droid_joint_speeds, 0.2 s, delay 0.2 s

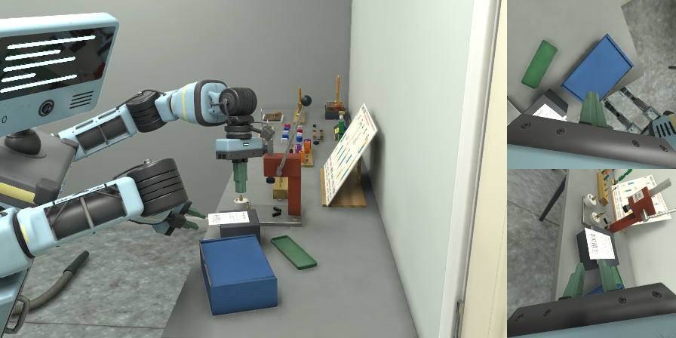R joints 131 -7 -113 105 -150 64 38, 480 185 102, 72 47 -51, 59 -3 81, 26. L joints 137 15 -95 65 -63 90 -8, 581 48 237, -4 -21 -98, -85 -50 14, 0. Torso joints 404. Base. Camera 391 -1127 687, 18 93 -32, 98 -19 -2

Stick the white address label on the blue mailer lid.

[-0.04, -0.09, -0.02, -0.08, -0.09, 0.07, 0.02, 0.76, 0.01, 0.00, 0.00, 0.01, -0.01, 0.00, 0.00, 1.00, 0.000, 0.000, 0.000, 0.00]
